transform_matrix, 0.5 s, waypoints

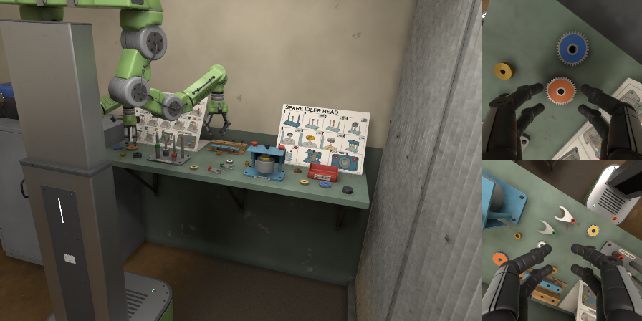R 435 -328 170, 0 0 -100, -50 86 0, 29, tips 18 -23 147, 18 22 146, -18 22 146, -18 -23 146. L 481 162 42, 0 0 -100, 86 50 0, 57, tips 19 36 146, 18 -37 146, -18 -36 146, -18 36 146. Base. Camera -944 -836 626, 89 25 -37, 29 -96 4
right matrix: -0.865 -0.503 -0.002 0.435 -0.503 0.865 -0.001 -0.328 0.003 0.000 -1.000 0.170; gripper: 0.029; thumb: 0.018 -0.023 0.147; index: 0.018 0.022 0.146; middle: -0.018 0.022 0.146; ring: -0.018 -0.023 0.146
left matrix: -0.504 0.864 0.001 0.481 0.864 0.504 -0.001 0.162 -0.001 0.001 -1.000 0.042; gripper: 0.057; thumb: 0.019 0.036 0.146; index: 0.018 -0.037 0.146; middle: -0.018 -0.036 0.146; ring: -0.018 0.036 0.146
base: 0.000 0.000 0.000

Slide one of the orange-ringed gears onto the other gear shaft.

right matrix: -0.865 -0.503 -0.003 0.435 -0.503 0.865 -0.001 -0.328 0.003 0.000 -1.000 0.170; thumb: 0.018 -0.023 0.146; index: 0.018 0.023 0.147; middle: -0.018 0.023 0.147
left matrix: -0.504 0.864 0.002 0.479 0.864 0.504 0.000 0.162 -0.001 0.001 -1.000 0.012; gripper: 0.041; thumb: 0.019 0.031 0.146; index: 0.018 -0.026 0.146; middle: -0.018 -0.026 0.146; ring: -0.018 0.031 0.146
